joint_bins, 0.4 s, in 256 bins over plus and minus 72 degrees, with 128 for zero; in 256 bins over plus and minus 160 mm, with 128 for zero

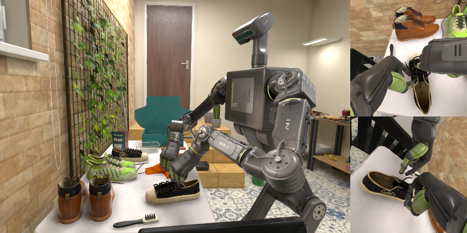R joints 32 38 -60 115 42 -55 -5, 398 -49 90, 15 1 -99, 41 91 7, 0, tips 17 37 107, 19 50 108, 7 45 63, -10 43 56, -22 42 51. L joints 38 33 -70 121 22 -79 97, 381 21 103, -11 -42 -90, -96 -18 20, 6, tips 15 -32 124, 16 -61 125, 7 -44 74, -10 -40 66, -21 -39 60. Torso joints 453. Base. Camera 643 811 467, -29 -95 -13, -96 29 2

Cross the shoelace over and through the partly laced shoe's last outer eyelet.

123 131 131 125 136 140 128 0 128 128 128 128 128 128 128 128 128 128 128 128 128 128 128 128 128 128 128 128 128 128 15 128 128 128 128 128 128 128 128 128 128 128 128 128 128 128 128 128 128 128
